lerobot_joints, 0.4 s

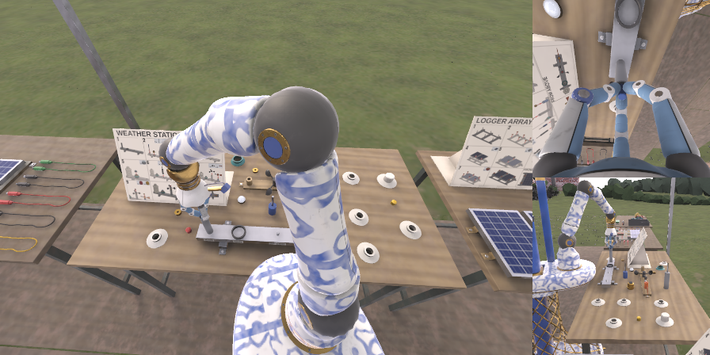R joints -14 20 26 111 -9 51 -97, 392 245 175, -2 2 -100, -78 62 2, 6, tips 0 -10 146, 10 6 146, -10 6 146. Torso joints 585. Base. Head -14 50. Camera 14 132 755, 62 -16 -77, -25 -97 0
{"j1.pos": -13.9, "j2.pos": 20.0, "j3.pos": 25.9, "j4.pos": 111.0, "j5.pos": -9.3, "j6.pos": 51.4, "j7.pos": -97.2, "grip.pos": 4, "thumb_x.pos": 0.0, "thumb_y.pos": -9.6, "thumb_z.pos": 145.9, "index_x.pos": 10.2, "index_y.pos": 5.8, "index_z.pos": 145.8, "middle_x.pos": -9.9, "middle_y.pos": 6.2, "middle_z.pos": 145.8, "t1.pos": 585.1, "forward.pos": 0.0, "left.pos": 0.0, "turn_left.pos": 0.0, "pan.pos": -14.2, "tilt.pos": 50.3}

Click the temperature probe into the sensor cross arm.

{"j1.pos": -14.0, "j2.pos": 20.6, "j3.pos": 25.8, "j4.pos": 111.3, "j5.pos": -9.7, "j6.pos": 50.7, "j7.pos": -96.9, "grip.pos": 11, "thumb_x.pos": 0.0, "thumb_y.pos": 12.4, "thumb_z.pos": 131.9, "index_x.pos": -18.8, "index_y.pos": -9.2, "index_z.pos": 122.9, "middle_x.pos": 18.1, "middle_y.pos": -9.8, "middle_z.pos": 122.8, "t1.pos": 584.8, "forward.pos": 0.1, "left.pos": 0.1, "turn_left.pos": 0.0, "pan.pos": -14.1, "tilt.pos": 50.3}
